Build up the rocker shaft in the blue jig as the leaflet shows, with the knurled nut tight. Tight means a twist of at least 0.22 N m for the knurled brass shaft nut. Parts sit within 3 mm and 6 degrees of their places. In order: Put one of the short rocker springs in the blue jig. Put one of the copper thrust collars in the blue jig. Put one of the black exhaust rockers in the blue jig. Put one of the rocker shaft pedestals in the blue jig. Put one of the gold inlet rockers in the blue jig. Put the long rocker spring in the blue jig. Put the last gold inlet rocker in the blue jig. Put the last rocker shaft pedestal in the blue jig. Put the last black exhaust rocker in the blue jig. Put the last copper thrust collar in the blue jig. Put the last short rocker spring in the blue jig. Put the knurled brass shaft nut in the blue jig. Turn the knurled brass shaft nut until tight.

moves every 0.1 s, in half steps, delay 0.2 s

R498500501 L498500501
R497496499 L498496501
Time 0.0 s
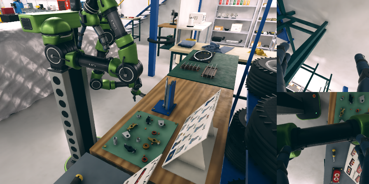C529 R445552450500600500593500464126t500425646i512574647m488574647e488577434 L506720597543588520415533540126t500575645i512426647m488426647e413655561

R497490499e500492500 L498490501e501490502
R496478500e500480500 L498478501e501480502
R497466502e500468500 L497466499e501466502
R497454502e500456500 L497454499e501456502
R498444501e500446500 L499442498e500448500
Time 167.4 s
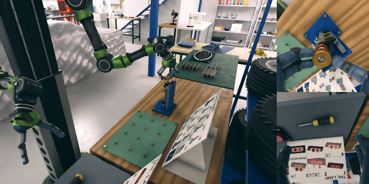C529 R409627365550582472550500587126t500425646i512574647m488574647e316581439 L546620502500600500598500520030t500524629i512477630m488477630e448593505

Lt500513514i500486514m500484515
Li500492510
Lt500505504i500496504m500497503
hold
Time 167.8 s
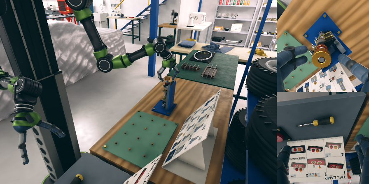C529 R410627365550582472550500587126t500425646i512574647m488574647e316581439 L546620502500600500598500520064t500540641i512460642m488459643e448593505

L497498500
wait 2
L497494500500496500500
L497490500500490500500
L497484500500484500500
L497482500500478500500
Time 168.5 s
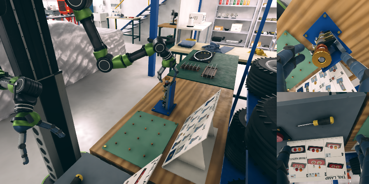C529 R410627365550582472550500587126t500425646i512574647m488574647e316581439 L546620502500600500598500520072t500545645i512456646m488456646e448593505

L499484501500478500500
L499486501500478500500
L499492501500484500500
L497494500
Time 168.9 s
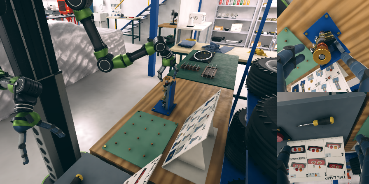C529 R410627365550582472550500587126t500425646i512574647m488574647e316581439 L546618502500600500595500530072t500545645i512456646m488456646e449593505

hold
hold
hold
hold
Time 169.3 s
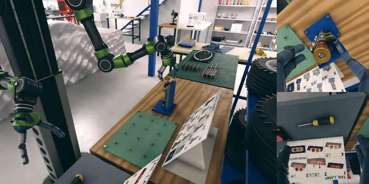C529 R410627365550582472550500587126t500425646i512574647m488574647e316581439 L546617502500600500593500537072t500545645i512456646m488456646e450593504

hold
L496498501
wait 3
L480498496
L465498485
L459498469
L462498457
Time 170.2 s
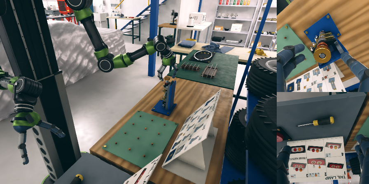C529 R410627365550582472550500587126t500425646i512574647m488574647e316581439 L545617502500600500593500537072t500545645i512456646m488456646e449593504

L465498454
L463498458
L456500472t500496500
L448500487t500493500
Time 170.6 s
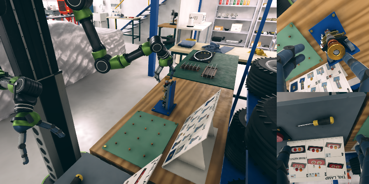C529 R409627365550582472550500587126t500425646i512574647m488574647e316581439 L540616496501600500593499537076t500549645i512456646m488456646e445594503

L447500509t500492500
L450500528t500491501
L465500545t500493501
L482500556
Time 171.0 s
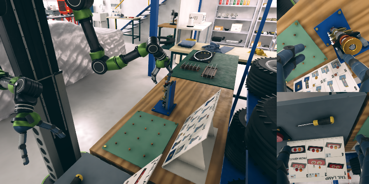C529 R410627365550582472550500586126t500425646i512574647m488574647e316580440 L534616492501600500594499535074t500547645i512456646m488456646e440596503

L507502553t500501500
L524502543t500503500
L538500528t500505500
L546500510t500507500
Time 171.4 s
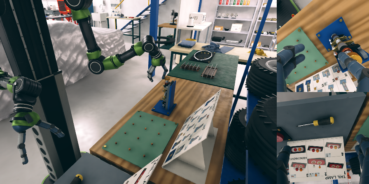C529 R409627366550582472550500587126t500425646i512574647m488574647e316581439 L530616499501600500593500536067t500540646i512456646m488456646e436596505

L549500492t500509500
L546500473t500510500
L533500455t500510499
L516500446
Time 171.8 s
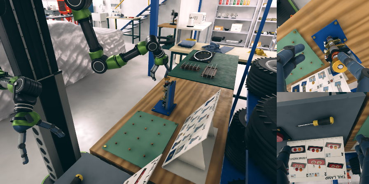C529 R409627366550582472550500587126t500425646i512574647m488574647e316581439 L535617504500600500593500538067t500540645i512456646m488456646e441595505

L493498447
L474496456t500498500
L458496473t500496501
L451498490t500495501
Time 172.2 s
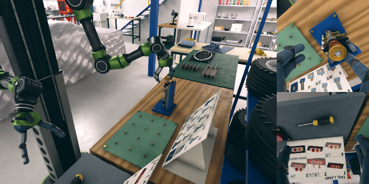C529 R410627365549582472550500586126t500425646i512574647m488574647e316581439 L540617496500600500593500537078t500551645i512456646m488456646e444594503

L450500510t500493501
L454500527t500490501
L466502546t500491500
L481502557t500495500
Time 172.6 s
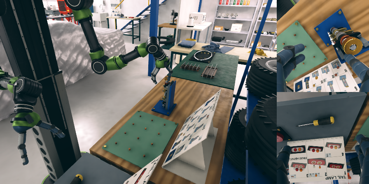C529 R410627365550582472550500586126t500425646i512574647m488574647e316580440 L534617492501600500594499535078t500551645i512456646m488456646e440596503

L504502555
L524502545t500502500
L539500529t500504500
L547500511t500506500
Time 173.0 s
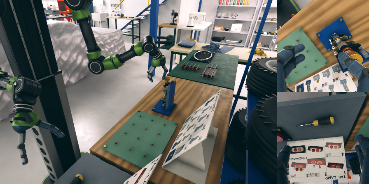C529 R409627365550582472550500587126t500425646i512574647m488574647e316580440 L530617499501600500593500536067t500540645i512456646m488456646e435596505

L547500490t500509500
L543500473t500510500
L531500454t500510500
L516500446
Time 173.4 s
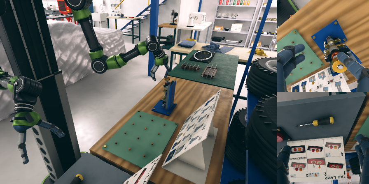C529 R409627366550582472550500587126t500425646i512574647m488574647e316581439 L535617504500600500593500538066t500539645i512456646m488456646e441595505

L492498448t500500501
L474498456t500497501
L458496473t500496501
L451498490t500494500
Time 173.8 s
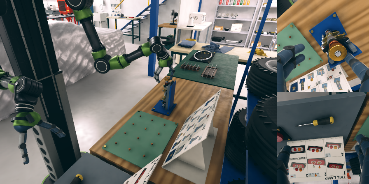C529 R410627365550582472550500586126t500425646i512574647m488574647e316581439 L540617496500600500593500537078t500551645i512456646m488456646e444594503

L450500510t500492500
L453500528t500490500
L466500546t500493500
L481500557t500497500
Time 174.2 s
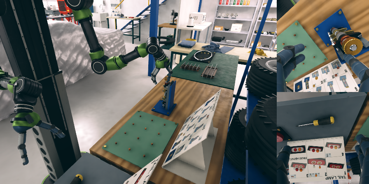C529 R410627365550582472550500586126t500425646i512574647m488574647e316580440 L534617492501600500594500535076t500549646i512456646m488456646e439596503

L505500554t500501500
L524502545t500503500
L538502528t500504500
L547500511t500506500
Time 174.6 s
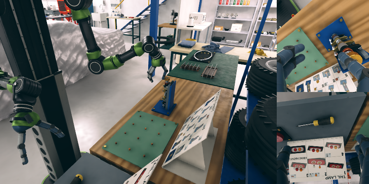C529 R409627365550582472550500587126t500425646i512574647m488574647e316580440 L530617499501600500593500536067t500540646i512456646m488456646e435597505

L552500492t500508500
L554498479t500509500
L541498474t500508500
Lt500504500
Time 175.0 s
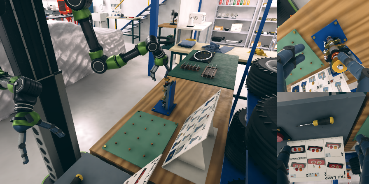C529 R409627366550582472550500587126t500425646i512574647m488574647e316581439 L535617504500600500593500538067t500540645i512456646m488456646e440595505

Lt500501500
Lt500498500
L496498501t500497500
hold
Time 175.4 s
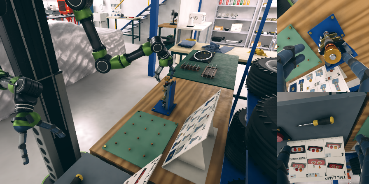C529 R410627365550582472550500587126t500425646i512574647m488574647e316581439 L541618500500600500593500537075t500548645i512456646m488456646e445594504

hold
Lt500499500
L500500500
L500500500
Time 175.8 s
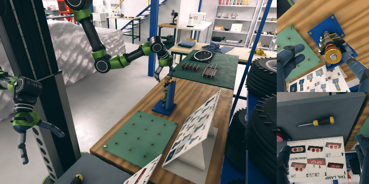C529 R409627365550582472550500587126t500425646i512574647m488574647e316581439 L541617500500600500593500537073t500546645i512456646m488456646e445594504

hold
hold
hold
L493498483
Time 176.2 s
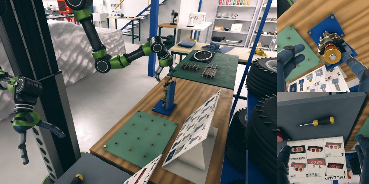C529 R410627365550582472550500587126t500425646i512574647m488574647e316581439 L541618500500600500593500536072t500545645i512456646m488456646e445594504

L486500467
L477500456
L469500458
L458498470t500496500
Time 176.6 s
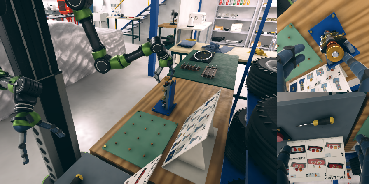C529 R410627365550582472550500587126t500425646i512574647m488574647e316581439 L540618497500600500593500537074t500547645i512456646m488456646e445594504

L448498487t500494500
L446498508t500492500
L449500527t500491500
L463500546t500492500
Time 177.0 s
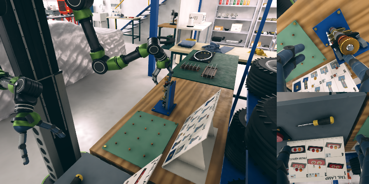C529 R410627365550582472550500586126t500425646i512574647m488574647e316581440 L536618492501600500594499535077t500550645i512456646m488456646e441595503

L482500556
L505502554t500501500
L524502543t500503500
L539500527t500505500
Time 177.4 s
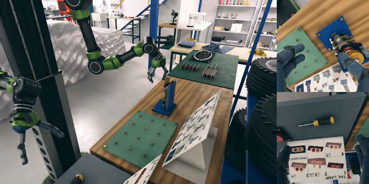C529 R409627365550582472550500587126t500425646i512574647m488574647e316580440 L530618498501600500593499536066t500539645i512456646m488456646e435597505

L546500510t500507501
L553500493t500509501
L554500479t500510501
L541500474t500509500
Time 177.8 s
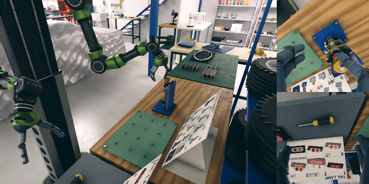C529 R409627366550582472550500587126t500425646i512574647m488574647e316581439 L534618504500600500593500537065t500538645i512456646m488456646e439596505

Lt500505500
L508498491t500501499
Lt500498500
Lt500496500
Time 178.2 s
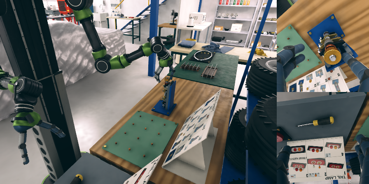C529 R410627365550582472550500587126t500425646i512574647m488574647e316581440 L541618500500600500593500537076t500549646i512456646m488456646e445594504

hold
hold
hold
L508498503500486500500t500493491i500509489m500509489
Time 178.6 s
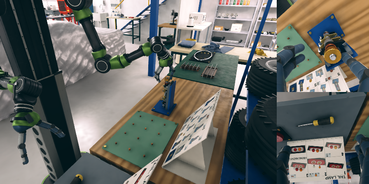C529 R409627365550582472550500587126t500425646i512574647m488574647e316581440 L541618500500600500593500537073t500546646i512456646m488456646e445594504

L517498507500470500500t500488484i500512484m500512484
L521498511500446500500t500489485i500511486m500511486
L519498510500428500500t500494494i500510492m500510492
L515498508500414500500i500501499m500501499
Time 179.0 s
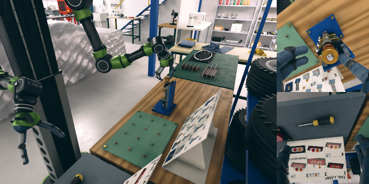C529 R410627365550582472550500587126t500425646i512574647m488574647e316581439 L543618501500600500589500545053t500537636i512466635m488467635e446594504

L510498505500408500500t500491496i500506497m500506497
L505500503500406500500t500497498i500504500m500503500
L501500501500410500500t500498498
L500504500501422499500t500498499i500500501m500500501
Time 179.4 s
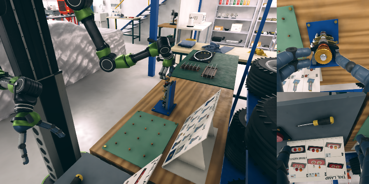C529 R410627365550582472550500587126t500425646i512574647m488574647e316581439 L545618502500600499561501579040t500530631i512472630m488472630e453591502

L499508501501436501500t500490496i500504498m500505498
L499512501501452501500t500497500i500500499m500501500
L499514501501466501500t500497499i500504499m500504499
L499514501t500503502i500499501m500498501
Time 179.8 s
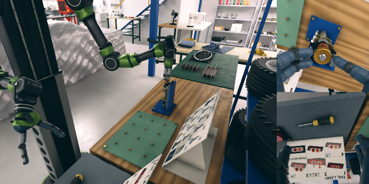C529 R410627365550582472550500587126t500425646i512574647m488574647e316581440 L546619502500600500523500597031t500524628i512476630m488476630e459588500

L497512500500498500500t500498501i500503501m500503501
L497508500500542500500t500497500i500501500m500502500
L497504500500588500500t500489495i500507497m500508497
L497500500500622500500t500484490i500512494m500512494
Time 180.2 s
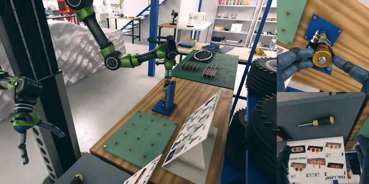C529 R410627365550582472550500587126t500425646i512574647m488574647e316581440 L546622502500600500514500599030t500524629i512477630m488477631e461587500

L496498498499638499500t500485491i500511495m500510495
L496496498500644497500t500487493i500511496m500510496
L496496501500642497500t500489495i500510497m500509497
L496494501500614494500i500509497
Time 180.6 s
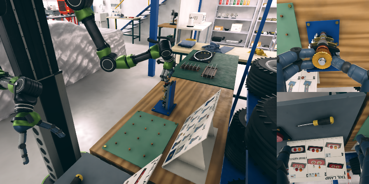C529 R410627365550582472550500587126t500425646i512574647m488574647e316581440 L546622502498600499569502572025t500521627i512478629m488479629e454591502

L496494501500570494500t500492497i500507498m500506498
L496496501502498496500t500497499i500502499m500502499
L497496503500432497500t500500499i500499500m500499500
L497498503500386500500t500502499i500497500m500498500
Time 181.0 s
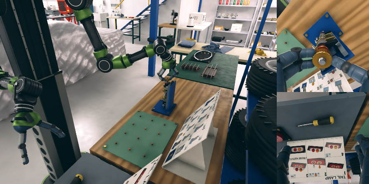C529 R410627365550582472550500587126t500425646i512574647m488574647e316581440 L546622502499600500597501524026t500522628i512479630m488480630e448593505

L497498503500362500500m500498500
L499498501501354499500
L500496500503358497500
L500496500503388497500t500499500
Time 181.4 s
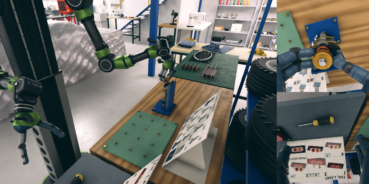C529 R410627365550582472550500587126t500425646i512574647m488574647e316581439 L545622502499600499569502572030t500524628i512476630m488478630e451592503

L500496500503430500500t500502502i500504501m500502501
L497496500501502501500t500495499i500504499m500505499
L497496500500568500500t500488494i500510496m500510496
L497496500500616500500t500482489i500513493m500514493
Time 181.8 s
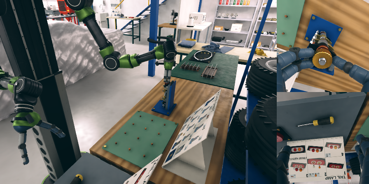C529 R410627365550582472550500587126t500425646i512574647m488574647e316581439 L546622502500600500519500598030t500525629i512477630m488478631e460588500

L497496500500638497500t500485492i500511495m500511495
L497496500500646497500t500487494i500510496
L497494500502642496500t500489495i500509497m500509496
L497494500502612496500t500490496m500508496
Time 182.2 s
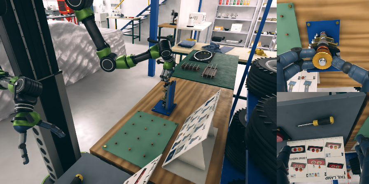C529 R410627365550582472550500587126t500425646i512574647m488574647e316581440 L546622502498600499569502572025t500522627i512479629m488481630e454591502

L499494501500570494500t500492497i500506498m500506497
L499494501499498496500t500497499i500502499m500502499
L497496503500434497500t500501500i500499500m500499500
L499496501499386499500t500502500i500498500m500498500
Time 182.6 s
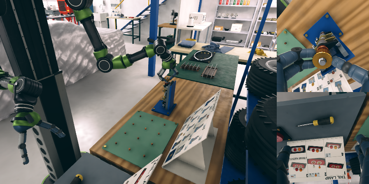C529 R410627365550582472550500587126t500425646i512574647m488574647e316581440 L546622502499600500597501524025t500522628i512479630m488481630e448593505

L497496500501364499500i500498500
L499496501501356499500t500501499
L499496501501358499500t500500499i500499500
L500496503501386499500
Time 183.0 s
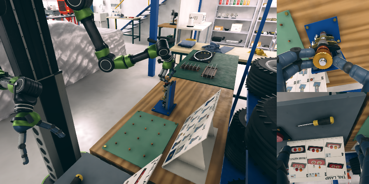C529 R410627365550582472550500587126t500425646i512574647m488574647e316581439 L545622502499600499569501572030t500525628i512478630m488478631e451592503

L500496500503422500500t500498502i500503501
Lt500502502i500504501
L497498500501492501500
L497498500500526500500t500500501i500499500
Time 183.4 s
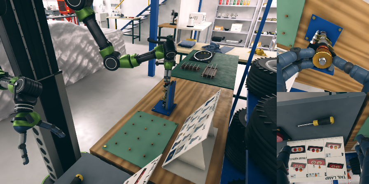C529 R410627365550582472550500587126t500425646i512574647m488574647e316581439 L546622502500600500517500599029t500524628i512478630m488478630e460588500

L499498501500558500500t500494498i500503498m500504499
L499498501500578500500t500488494i500507496m500508497
L499498501500588500500t500486493i500510496m500510496
L497498500500592497500t500488494i500510496
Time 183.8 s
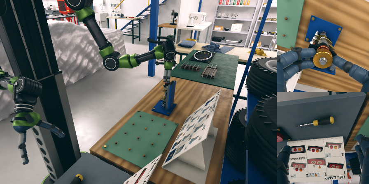C529 R409627365550582472550500587126t500425646i512574647m488574647e316581440 L546622502500600500530500595028t500524629i512479631m488479630e459589500

L497498500500592497500t500487493i500511495m500510495
L497496500500594497500t500486492i500512494m500512494
L497496503500594497500t500485491i500513494
L497496503500594497500t500484491m500513494
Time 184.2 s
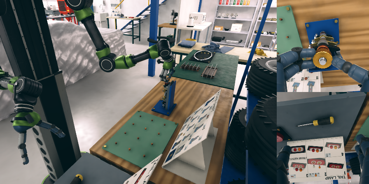C529 R410627365550582472550500587126t500425646i512574647m488574647e316581440 L546622502499600500572501570026t500523628i512479630m488480630e453592502

L499496501500588497500i500514494
L499496501500564497500
hold
L499496501500516497500
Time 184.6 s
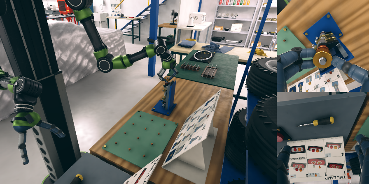C529 R410627365550582472550500587126t500425646i512574647m488574647e316581440 L546622502499600500596501527025t500522628i512479630m488480630e448593505

hold
hold
hold
Lt500488494i500511495m500510495
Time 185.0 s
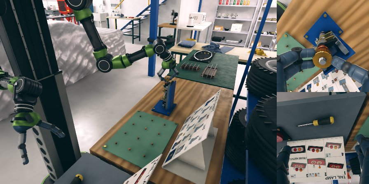C529 R410627365550582472550500587126t500425646i512574647m488574647e316581439 L546622502499600500599501516026t500522628i512479630m488480630e447594505

Lt500496499i500504499m500504499
Lt500501500i500499500m500499500
Lt500502500i500498500m500498500
Lt500502500i500497500m500497500
hold
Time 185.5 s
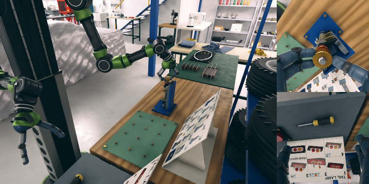C529 R410627365550582472550500587126t500425646i512574647m488574647e316581439 L546622502500600500599500516029t500524629i512478631m488479630e447594505

L497498503500494500500
L496498501500464500500
L497500500500430500500i500499500m500498500
L497500500500402500500
L500498500500388500500
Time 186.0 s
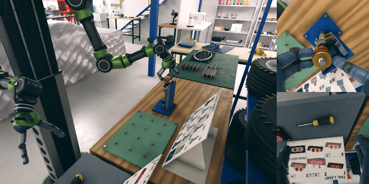C529 R410627365550582472550500587126t500425646i512574647m488574647e316581439 L546622502500600500597500525032t500525629i512476631m488477630e447594505

L499498501500384500500
L500496500501382499500
L499498501501382499500
L499496501501386499500t500497501i500504500m500504500
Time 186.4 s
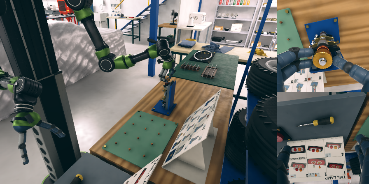C529 R410627365550582472550500587126t500425646i512574647m488574647e316581439 L546622502499600499567501575033t500525629i512475631m488475631e452592503

L499496501503420500500t500496501i500505500m500505500
L499496501501462501500i500505500m500505500
L497498500501514501500t500502500i500505500m500505500
L497498500500552500500t500499500i500501500m500501500
